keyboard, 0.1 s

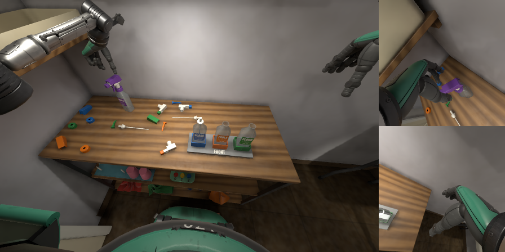R 396 191 310, 0 100 0, 28 0 96, 96, tips 15 -12 123, 21 106 124, 4 106 125, -13 107 122, -28 104 102. L -379 285 568, -1 100 1, 92 2 -39, 51, tips 15 -7 126, 21 -89 128, 5 -57 112, -10 -40 66, -22 -39 59. Base. Camera 546, -1 78 62, 100 1 0

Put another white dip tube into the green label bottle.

L> z20 index -2 0 0 middle 0 0 -2
